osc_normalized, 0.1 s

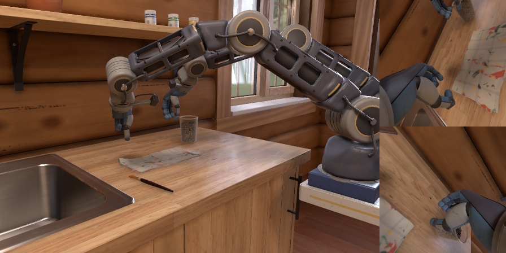R 751 299 118, 0 0 -100, 100 -3 0, 32, tips 12 17 104, 18 62 105, 4 62 106, -10 62 102. L 699 517 83, 0 1 -100, -88 48 0, 18, tips 14 -18 91, 14 -59 92, 5 -37 63, -8 -34 56. Camera -30 964 292, 70 -68 -20, -70 -72 0

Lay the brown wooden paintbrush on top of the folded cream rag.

[-0.020, -0.019, 0.022, 0.000, 0.000, 0.000, 0.18, 0.000, 0.000, 0.000, 0.000, 0.000, 0.000, 0.000, 0.000, 0.000, 0.000, 0.000, 0.000, -0.056, 0.017, -0.002, 0.001, -0.001, -0.108, 0.61, 0.000, 0.000, 0.000, 0.000, 0.000, 0.000, 0.001, -0.001, -0.007, 0.000, 0.000, 0.000]
